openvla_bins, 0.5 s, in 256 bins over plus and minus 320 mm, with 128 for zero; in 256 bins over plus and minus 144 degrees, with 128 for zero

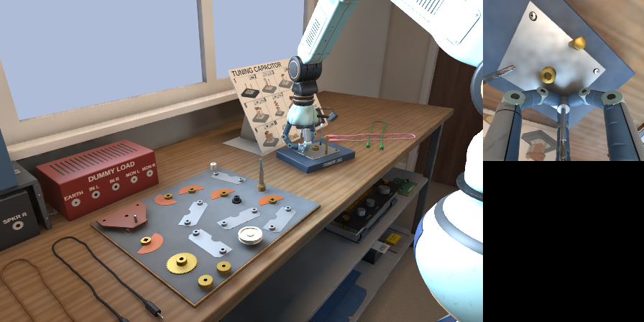R 188 -34 1056, 3 91 40, -77 28 -58, 11, tips 0 -13 131, 11 7 131, -13 6 132. Base. Camera 1234, -3 -91 -40

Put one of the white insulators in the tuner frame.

128 128 128 128 128 128 39 128 123 130 133 131 131 122 131 131 128 128 128
